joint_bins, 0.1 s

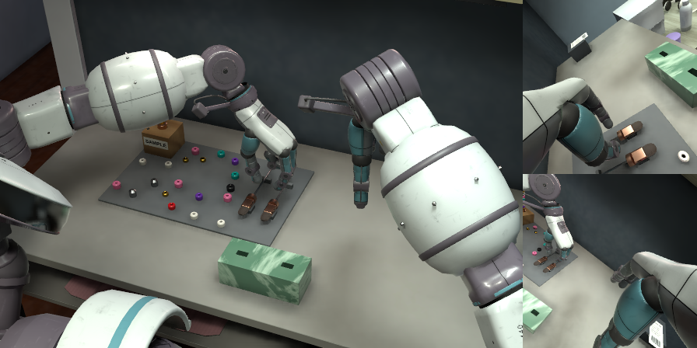R joints 97 78 -23 125 -99 97 -140, 590 -403 306, 0 0 -100, 100 0 0, 119, tips 21 -14 152, 30 130 154, 6 130 155. L joints 122 12 -80 71 104 -71 -41, 802 -176 82, 2 7 -100, 13 99 7, 13, tips 22 -35 153, 23 -81 154, 8 -54 93. Torso joints 271. Base. Camera -407 -519 1071, 76 22 -61, 26 -96 -3

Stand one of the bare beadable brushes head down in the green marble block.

128 128 128 128 128 128 128 255 128 128 128 128 128 128 128 128 128 126 123 129 117 133 121 126 28 128 128 128 128 128 128 128 128 128 128 128 128 128
